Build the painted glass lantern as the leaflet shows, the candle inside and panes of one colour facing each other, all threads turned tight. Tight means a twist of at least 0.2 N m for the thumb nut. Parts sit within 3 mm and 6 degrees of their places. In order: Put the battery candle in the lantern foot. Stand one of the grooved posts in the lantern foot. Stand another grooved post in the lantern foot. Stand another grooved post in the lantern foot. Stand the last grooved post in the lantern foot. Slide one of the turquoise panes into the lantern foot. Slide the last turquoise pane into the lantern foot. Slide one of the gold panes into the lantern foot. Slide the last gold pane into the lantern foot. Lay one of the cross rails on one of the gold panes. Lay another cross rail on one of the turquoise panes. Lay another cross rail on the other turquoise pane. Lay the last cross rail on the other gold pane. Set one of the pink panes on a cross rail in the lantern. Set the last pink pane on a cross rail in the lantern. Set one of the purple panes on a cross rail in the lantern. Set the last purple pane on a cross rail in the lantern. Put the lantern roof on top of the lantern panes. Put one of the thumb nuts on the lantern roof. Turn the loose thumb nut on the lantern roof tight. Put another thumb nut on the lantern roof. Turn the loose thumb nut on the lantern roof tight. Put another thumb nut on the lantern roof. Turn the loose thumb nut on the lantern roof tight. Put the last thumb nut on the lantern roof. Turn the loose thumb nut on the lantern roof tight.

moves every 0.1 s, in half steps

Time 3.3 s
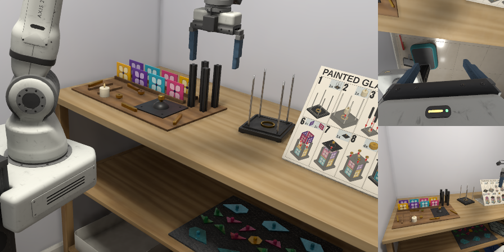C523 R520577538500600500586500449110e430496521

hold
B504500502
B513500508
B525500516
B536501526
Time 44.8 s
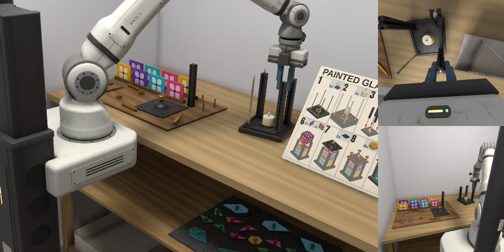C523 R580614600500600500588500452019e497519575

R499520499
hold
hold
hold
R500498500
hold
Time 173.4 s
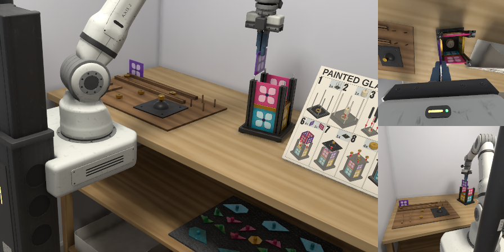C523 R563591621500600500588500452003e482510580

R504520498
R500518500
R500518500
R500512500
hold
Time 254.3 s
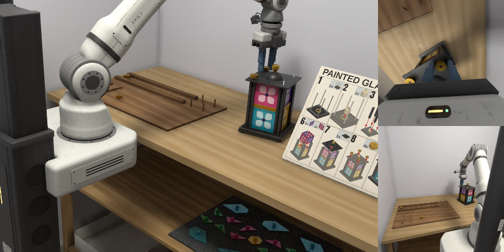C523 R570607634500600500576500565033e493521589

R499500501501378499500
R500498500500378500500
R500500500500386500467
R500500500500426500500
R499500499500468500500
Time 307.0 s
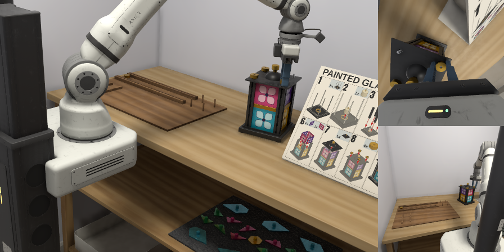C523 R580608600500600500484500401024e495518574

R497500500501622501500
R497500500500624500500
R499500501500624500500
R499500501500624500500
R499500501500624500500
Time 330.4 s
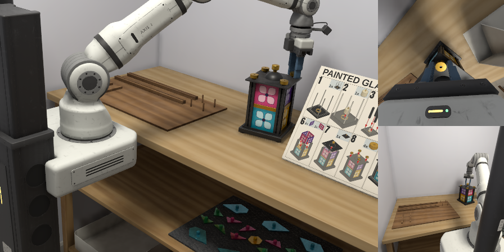C523 R592608622500600500535500406033e507533586

R500500500500378500500
R500500500500378500500
R500500500500378500500
R499498499500378500500
R499498499501378501500
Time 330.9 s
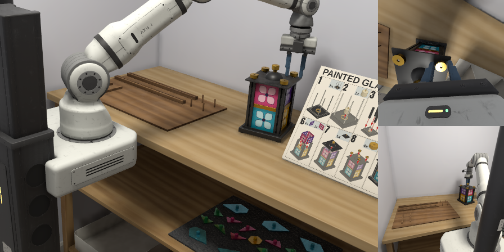C523 R592608622500600499599500485033e507533586

R500500500501378501500
R500500500500378500500
R500500500501378499500
R500498500501380499500
R500500500500380500500
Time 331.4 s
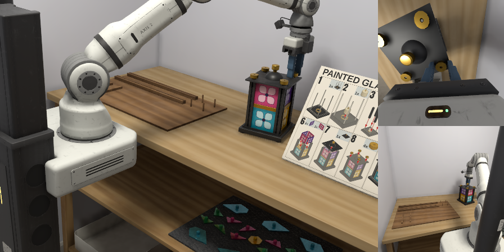C523 R592608622500600500562500579033e507533586

R500500500500386500467
R500500500500424500500
hold
hold
R499500499500500500500
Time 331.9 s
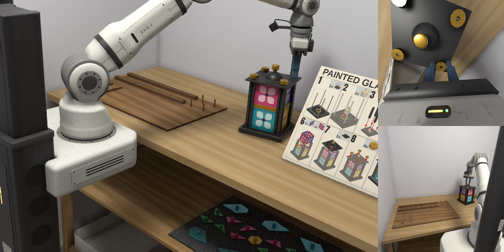C523 R592608622500600499512501599026e507534586

hold
hold
hold
R499500499500546500500
R499500499500594500500
R499500499500620500500
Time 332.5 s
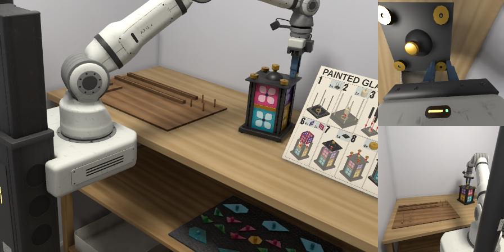C523 R592608622500600500550501586026e507533586

R500500500500622500500
R500500500500622500500
R500500500500622500500
R500500500500622500500
R500500500500622500500
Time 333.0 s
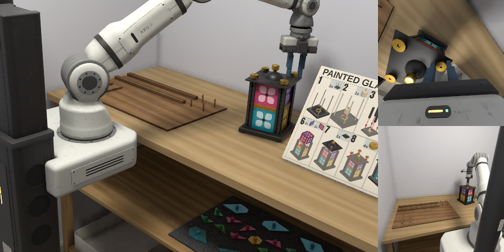C523 R592608622500600500600500499026e507533586

R500500500500622500500
R500500500499622501500
R500500500499622501500
R500500500500622500500
R500500500500622500500
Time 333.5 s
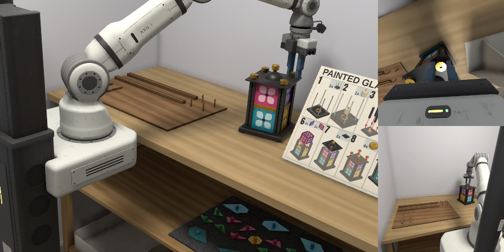C523 R592608622500600500548500412026e507533586

R500500500500622500500
R500500500500622500500
R500500500500622500500
R500500500500622500500
R500500500499622501500
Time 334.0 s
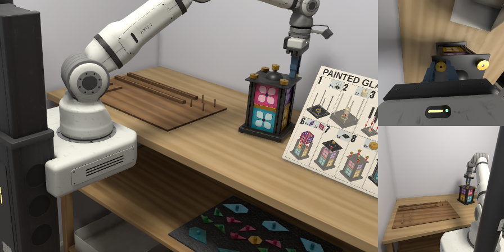C523 R592608622500600500447500415026e507533586

R500500500499622501500
R500500500499622501500
R500500500499622499500
R500500500499620499500
R499500499500620500500
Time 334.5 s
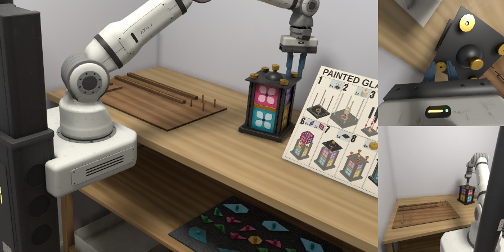C523 R592608622500600499400500504026e507533586

R499500499500622500500
R499500499500622500500
R499500499500614500510
R499500499500576500507
hold
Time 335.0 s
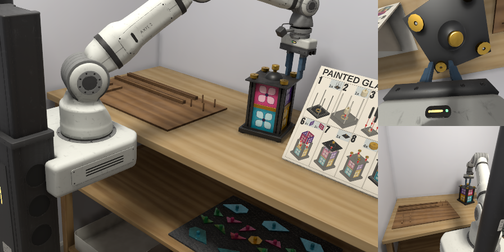C523 R592608622500600500438500579036e507533586

R500498500500506500500
hold
hold
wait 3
R500500500500452500500
R500500500500406500500
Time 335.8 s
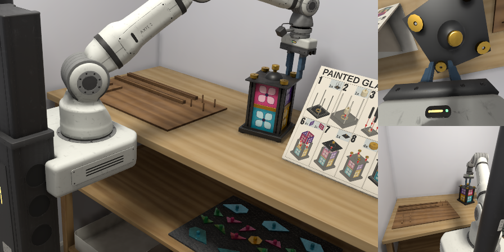C523 R592608622500600500437500578033e507533586

R500500500500380500500
R500500500500380500500
R500498500500378500500
R500498500500378500500
R500498500500378500500
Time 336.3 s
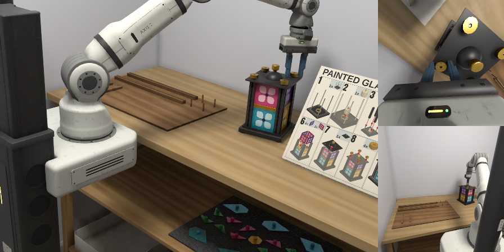C523 R592608622500600499401500487033e507533586

R499500499501378501500
R499500499501378501500
R500500500500378500500
R500500500500378500500
R500500500500378500500
